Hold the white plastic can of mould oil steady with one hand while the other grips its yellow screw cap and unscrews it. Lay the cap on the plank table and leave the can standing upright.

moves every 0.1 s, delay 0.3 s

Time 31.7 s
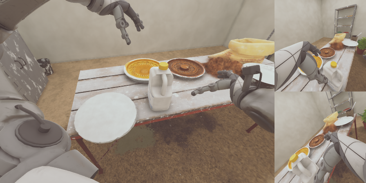C543 R565575338449548571582503557104t506461615i525641613m507642614r488642610e634594252 L502539369552585496462518409091t510502634i526393635m506396636r489456571e391539331

R468530504499512499500i500499501m500499501r500499501e490434548 L535514508501510509500t500501499m500502500
R471532506499514498500e477428554 L533515508501510509500t500503499i500501499r500500501
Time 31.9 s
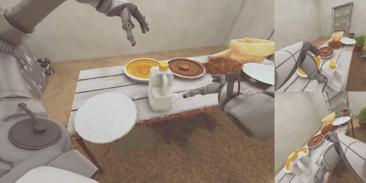C543 R559581339455548575586503550104t506463616i525640614m507640614r489641610e627597259 L509542371547588493455516412086t510499634i525395636m506398635r489456571e401544341

R472537508499515498500i500499501e456448553 L533517508501510509500i500503500
R475539511499516498500e447473545 L532520508501511509500t500497500i500501500m500502500
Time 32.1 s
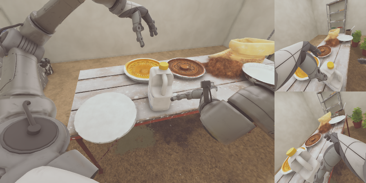C543 R551588340462548579591503542104t506463616i525641613m507640614r488641610e624583269 L517545373539591489447513416080t511495635i525398636m506400635r490456571e411546347

R479539513498517499500e443482538 L529521507502511509500t500500501i500502500m500501500
R486532513498515499500e451481529 L522518505502509508500t500501500
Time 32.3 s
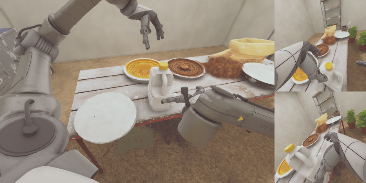C543 R545596342472548583595502532104t506462616i525639614m507640615r489640611e615572281 L524549375532594487440509420081t511497634i525399636m506401635r490456571e420547352

R493521510499511499500e465485518 L514513502501507506500t500501500
R497510504e483495507 L507506499501504503500
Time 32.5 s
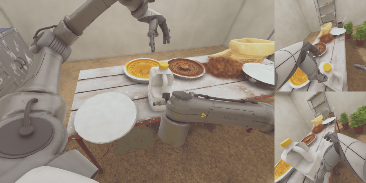C543 R540605345483549586598501519104t506462615i525639615m507639615r489640611e602568289 L530554377523596485433504426079t511496634i525400636m506401635r489456571e428549355

R499503500499501500500e495498502 L503501498
hold
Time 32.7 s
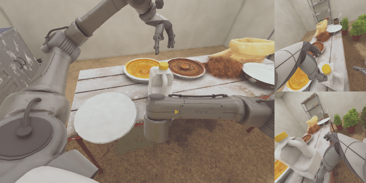C543 R538611348493549587600500509104t506462615i525639615m507639615r489640611e594564293 L534558378516597484428501431079t511497634i525401636m506402635r489456571e433549356

hold
hold
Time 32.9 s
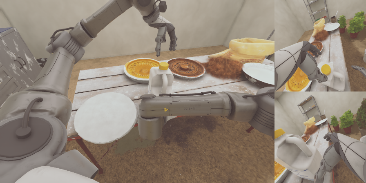C543 R538614349495549587600500506104t506462615i525639615m507639615r489640611e592564294 L535560378514598484426500433079t511497634i525401636m506402635r489456571e434550357

hold
hold
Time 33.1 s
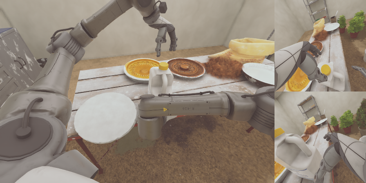C543 R538614349495549587600500506104t506462615i525639615m507639615r489640611e592563294 L535560378514598484426500433079t511497634i525401636m506402635r489456571e434550357

L501498497
R500499498
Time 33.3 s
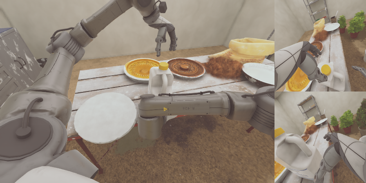C543 R538614349495550587600500506104t506462615i525639615m507639615r489640611e592563294 L535560379515598484426500432079t511497634i525401636m506402635r489456571e434550357

hold
hold
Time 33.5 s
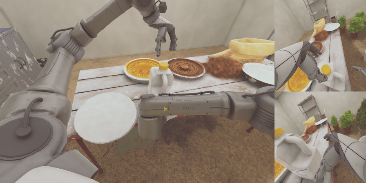C543 R538614349495550587600500506104t506462615i525639615m507639615r489640611e592563294 L535560378515598484426500432079t511497634i525401636m506402635r489456571e434550357

R500503506500501500500e496497502 L500502499m500501500
R499507514500502500500t500502502i500498502m500499502r500498502e490491505 L500506499t500497500i500501500m500502500
R498510521500502500500t500501500i500499500m500501500r500496504e483487507 L500510499t500486500i500507500m500507499r500500498
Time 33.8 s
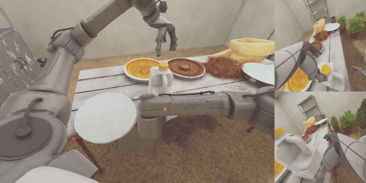C543 R538614349495550587600500506104t506462615i525639615m507639615r489640611e592564294 L535559378515598484426500432079t511497634i525401636m506402635r489456571e434550357

R498512525499502500500t499505504i500497502m500498501r500494505e480487507 L500512499t500498500i500502500m500502500r500501500
R499511523t500501500i500499501m500498501r500499501e481489506 L500513499t500498500i500502500m500502500r500500501
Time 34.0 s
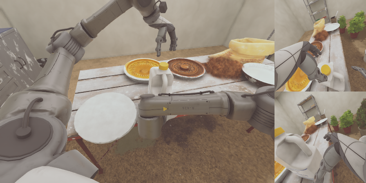C543 R537615351496550587600500505104t506462615i525639615m507639615r489640611e589562296 L535560378515598484426500432079t511497634i525401636m506402635r489456571e433550357

R499508519500501501500t500504503i500496505m500494505r500497502e483490505 L501512499t499503500i500501500r500500501
R500505515t500504504i500493506m500492507r500495504e488492504 L501510499
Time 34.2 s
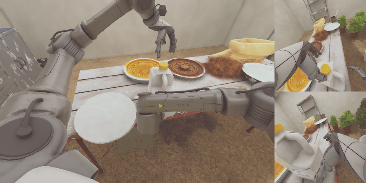C543 R537618357497550587600500503104t506463616i525638616m507639616r489637614e585559297 L535563379515598484426500432068t512489634i525405636m506406635r489456570e432552357

R500502510t500504505i500495504m500496504r500495504e492496502 L500506499
R500501504t500503504i500494504m500495504r500496504e496499501 L500503498
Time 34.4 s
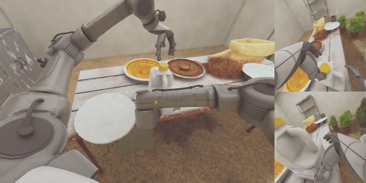C543 R537620362498550587600500502104t506465618i525637617m507637617r489636615e581557298 L535566379515598484426500432070t512491634i525405636m506406635r489457571e432554356

Rt500505504i500496504m500496504r500497503
Rt501505503m500496503
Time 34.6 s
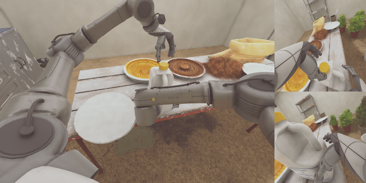C543 R537621365498550587600500502104t506468621i525632621m507632622r489632618e579555298 L536568379515598484426500432069t512491634i525406636m506406635r489457571e432554356

Rt500505503i500499500m500499500r500496503
Rt499514506i500493502m500496501r500495504
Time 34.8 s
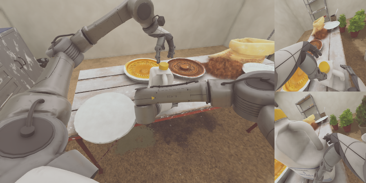C543 R537622366498550587600500502104t506470623i525630623m507630623r489630620e579555299 L535569379515598484426500432069t512492634i525407636m506406635r489457571e431555356

Rt500499500i500496503m500497503r500497502
Rt500500498i500494505m500494505r500495503
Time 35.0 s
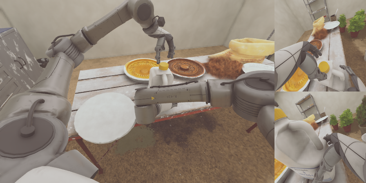C543 R537622366498550587600500502104t507473625i525628625m507628626r489629622e579555299 L535569379515598484426500432069t512492634i525407636m506406635r489457571e431555356

Rt500500499i500493506m500492506r500493504
Rt501507502i500490506m500490506r500490506
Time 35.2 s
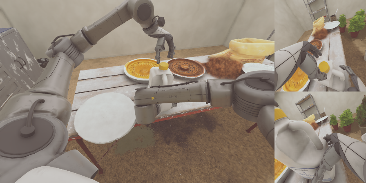C543 R537622366498550587600500502104t508480629i525624626m507626626r489625624e579555299 L535569379515598484426500432069t512492634i525407636m506406635r489457571e431555356

Rt501510505i500493504m500489505r500489505
R500499499t501509505i500501499m500489503r500489503
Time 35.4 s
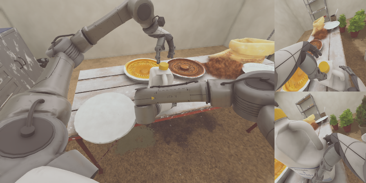C543 R537622366498550587600500502104t507477627i525622629m507623629r489623626e579555299 L535569379515598484426500432069t512492634i525407636m506406635r489457571e431555356

Rt501505503m500489502r500489501
Rt499493497i500495502m500498501r500499500
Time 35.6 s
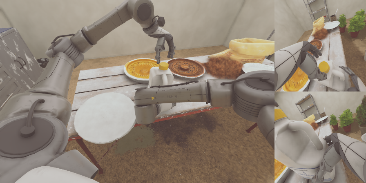C543 R537622366498550587600500502104t508482629i525619632m507617633r489617629e579555299 L535569379515598484426500432069t512492634i525407636m506406635r489457571e431555356

Rt498507501i500487505m500494501r500497501
Rt499522505i499480506m500491501r500495501
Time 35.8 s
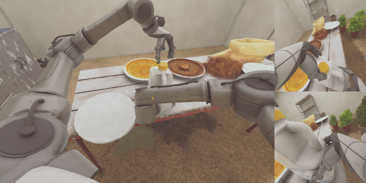C543 R537622366498550587600500502104t508483630i525619632m507612635r489611631e579555299 L535569379515598484426500432069t512492634i525407636m506406635r489457571e431555356

Rt499528505i499480504m500489500r500494501
Rt498526505m500490500
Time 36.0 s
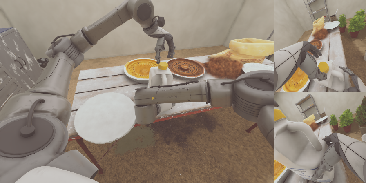C543 R537622366498550587600500502104t508480629i525617632m507611635r489610631e579555299 L535569379515598484426500432069t512492634i525407636m506406635r489457571e431555356

Rt500535503i499476503m500481499r500495501
Rt500534503
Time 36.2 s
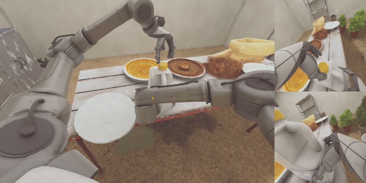C543 R537622366498550587600500502104t508484630i525612634m507609636r489608631e579555299 L535569379515598484426500432069t512492634i525407636m506406635r489457571e431555356

Rt499534503r500494501
Rt499533502m499480499 L500500499i500501500m500502500
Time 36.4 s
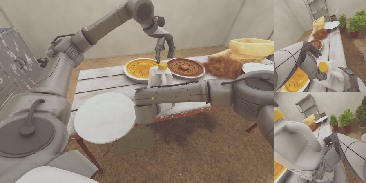C543 R537622366498550587600500502104t508485631i524610634m507609635r489608631e579555299 L535569379515598484426500432069t512492634i525407636m506406635r489457571e431555356

Rt499533502 L499503502t500499500m500501500
Rt499532502 L498507505t500490500i500505500m500505500r500500498
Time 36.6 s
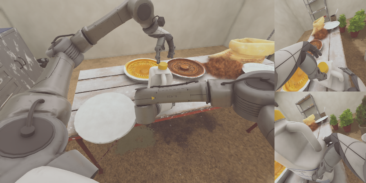C543 R537622366498550587600501502104t508486631i525610634m507609635r489608631e579555299 L535569379515598484426500432069t512492634i525407636m506406635r489457571e431555356

Rt498531502 L499513504499500500500t500499500i500502500m501503500r500499500
R501499499t498531502i499474504m499478500 L500517501t500498500i500504500m501504500r500500501
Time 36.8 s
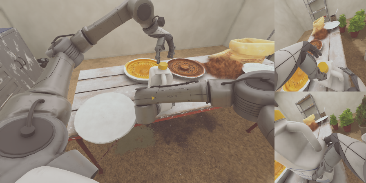C543 R537622366498550586600501502104t508487631i525611634m507610635r489609631e579555299 L535569379515598484426500432068t512492634i525407636m506407635r489457571e431555356

Rt498530502 L501515499t500497499m500503500r500500501
Rt498530502 L500510498t501487498i500507499m500506499r500500497
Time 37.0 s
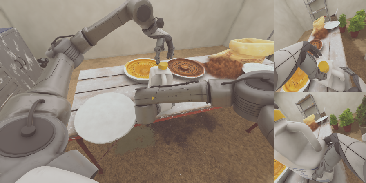C543 R537622366498550586600501502104t508487632i525612634m507610635r489610631e579555299 L535572380515598484426500432061t512487635i525410636m506409635r489457570e431557356

Rt498530502 L500505498t500500499i500501500m499500500r500500499
Rt497530502 Lt499504500i500499500m500498500r500500501
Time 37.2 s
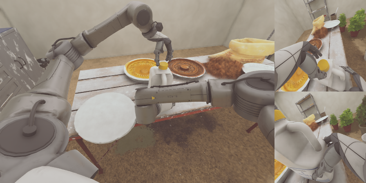C543 R537622366498550586600501502104t508487632i525612634m507610635r489610631e579555298 L535576381515597483426500433061t512488634i525411636m507411635r489456572e430558356

Rt497530502
Rt497530502 Lt500498500i500502500m500502500r500500501
